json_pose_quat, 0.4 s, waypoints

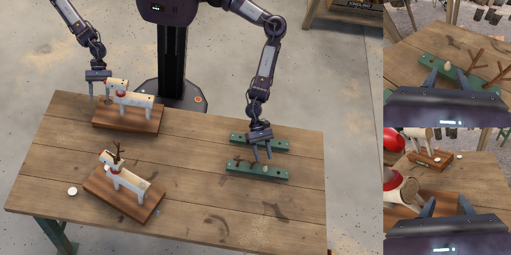R 529 -220 130, 80 17 -57, 21 -98 0, 58. L 665 529 66, 76 35 -54, 42 -91 1, 45. Base. Camera 1550 259 1547, -55 -3 -83, -15 99 6
{"right": {"position": [0.529, -0.220, 0.130], "rotation": [0.049, -0.882, -0.093, -0.459], "gripper": 0.058}, "left": {"position": [0.665, 0.529, 0.066], "rotation": [0.101, -0.858, -0.192, -0.466], "gripper": 0.045}, "base": [0.000, 0.000, 0.000]}

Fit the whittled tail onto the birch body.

{"right": {"position": [0.529, -0.220, 0.129]}, "left": {"position": [0.701, 0.544, 0.043], "rotation": [0.105, -0.855, -0.195, -0.468]}}
